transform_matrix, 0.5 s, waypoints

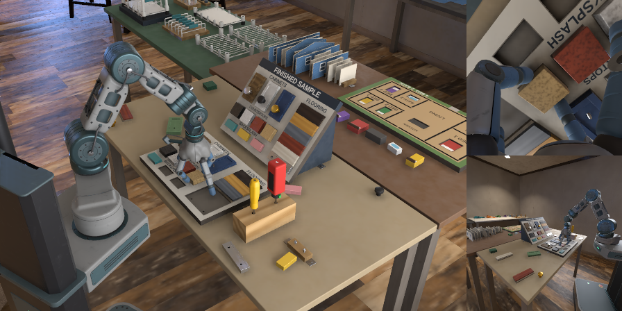R 465 -39 38, 3 6 -100, 92 -39 0, 48, tips 0 -33 157, 107 0 150, 0 34 157, -107 0 151. Base. Camera -672 -924 1137, 69 44 -58, 53 -85 -1
matrix: 0.392 0.919 0.029 0.465 0.917 -0.394 0.062 -0.039 0.068 0.003 -0.998 0.038; gripper: 0.048; thumb: 0.000 -0.033 0.157; index: 0.107 0.000 0.150; middle: 0.000 0.034 0.157; ring: -0.107 0.000 0.151
base: 0.000 0.000 0.000

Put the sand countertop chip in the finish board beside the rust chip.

matrix: 0.392 0.920 0.031 0.464 0.918 -0.393 0.061 -0.041 0.068 0.004 -0.998 0.053; gripper: 0.053; thumb: 0.000 -0.035 0.157; index: 0.109 0.000 0.149; middle: 0.000 0.036 0.157; ring: -0.109 0.000 0.150
